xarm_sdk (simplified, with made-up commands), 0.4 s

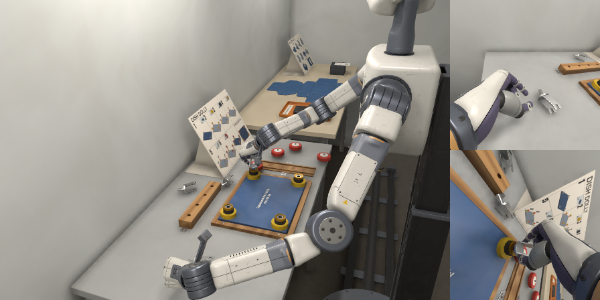R 538 -132 84, -5 -50 -87, 100 -6 -3, 15, tips 12 26 124, 15 66 125, 6 45 63, -10 43 56, -22 42 51. L 527 487 62, 3 -70 -71, -100 -4 0, 7, tips 15 -31 124, 16 -62 125, 7 -43 74, -10 -40 66, -21 -39 59. Base. Camera 88 1218 847, 35 -83 -44, -93 -37 -4
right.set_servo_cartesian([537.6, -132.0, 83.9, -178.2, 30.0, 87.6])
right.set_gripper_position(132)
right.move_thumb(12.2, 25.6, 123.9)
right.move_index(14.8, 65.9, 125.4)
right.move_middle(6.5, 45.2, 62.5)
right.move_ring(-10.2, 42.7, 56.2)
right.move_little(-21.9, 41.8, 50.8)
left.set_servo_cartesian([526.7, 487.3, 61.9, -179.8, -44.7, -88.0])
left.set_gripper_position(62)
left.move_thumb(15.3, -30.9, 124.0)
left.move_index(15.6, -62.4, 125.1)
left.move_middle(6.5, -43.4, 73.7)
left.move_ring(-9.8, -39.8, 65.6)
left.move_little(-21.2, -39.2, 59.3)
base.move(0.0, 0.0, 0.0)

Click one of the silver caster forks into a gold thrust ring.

right.set_servo_cartesian([537.2, -132.3, 76.7, -178.2, 30.1, 87.6])
right.set_gripper_position(0)
right.move_thumb(14.3, 43.5, 119.0)
right.move_index(17.8, 47.9, 119.9)
right.move_middle(6.5, 44.8, 62.8)
right.move_ring(-10.6, 42.2, 56.0)
right.move_little(-21.3, 41.1, 51.4)
left.set_servo_cartesian([526.6, 487.3, 61.9, -179.8, -44.7, -88.0])
left.move_thumb(15.3, -31.0, 124.0)
left.move_index(15.5, -62.1, 125.0)
left.move_middle(6.5, -43.9, 73.2)
left.move_ring(-9.8, -39.8, 65.8)
left.move_little(-21.0, -39.7, 58.6)
